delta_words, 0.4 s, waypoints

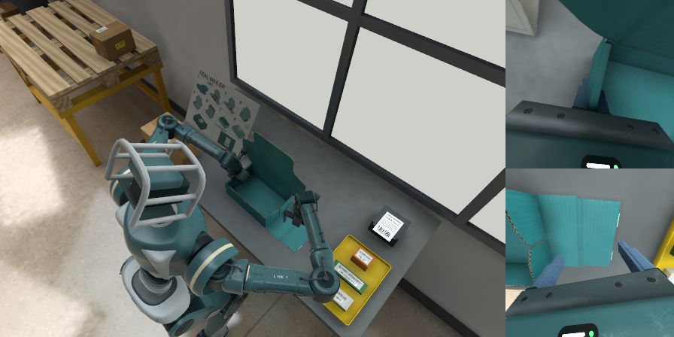R 175 1166 611, -2 100 3, 86 4 -52, 100. L -48 1213 889, 28 92 27, 70 0 -72, 9. Base. Camera 1234, 0 79 61, 100 1 0

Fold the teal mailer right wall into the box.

R right 16 down 26 near 6 cw 14 tipleft 1 L down 2 away 1 tipaway 1 close 9 B500500500
